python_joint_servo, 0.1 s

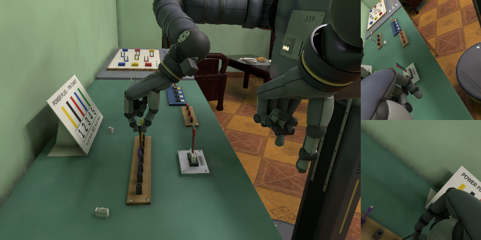R joints 92 13 -104 106 47 -87 107, 518 20 108, 8 -1 -100, 99 -14 8, 0, tips 15 40 124, 16 56 125, 6 44 72, -10 40 64, -21 39 58. L joints 21 95 -19 122 130 -76 -73, 331 315 193, 1 0 -100, 14 99 0, 35, tips 15 -12 125, 15 -81 126, 6 -43 74, -10 -40 66, -21 -39 60. Torso joints 642. Base. Camera 574 617 383, -23 -89 -39, -97 23 3
right.servo_j([1.598, 0.228, -1.812, 1.858, 0.824, -1.525, 1.875])
right.gripper.move(0.000)
right.move_thumb(0.015, 0.040, 0.124)
right.move_index(0.016, 0.056, 0.125)
right.move_middle(0.006, 0.044, 0.072)
right.move_ring(-0.010, 0.040, 0.064)
right.move_little(-0.021, 0.039, 0.058)
left.servo_j([0.364, 1.659, -0.330, 2.124, 2.268, -1.325, -1.268])
left.gripper.move(0.035)
left.move_thumb(0.015, -0.012, 0.125)
left.move_index(0.015, -0.081, 0.126)
left.move_middle(0.006, -0.043, 0.074)
left.move_ring(-0.010, -0.040, 0.066)
left.move_little(-0.021, -0.039, 0.060)
torso.move(0.642)
base.move(0.000, 0.000, 0.000)

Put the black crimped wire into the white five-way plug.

right.servo_j([1.624, 0.230, -1.779, 1.890, 0.860, -1.564, 1.873])
right.move_thumb(0.016, 0.049, 0.122)
right.move_index(0.018, 0.047, 0.123)
right.move_middle(0.006, 0.044, 0.069)
right.move_ring(-0.010, 0.040, 0.061)
right.move_little(-0.020, 0.039, 0.056)
left.gripper.move(0.036)
left.move_index(0.015, -0.082, 0.126)
left.move_little(-0.022, -0.039, 0.060)
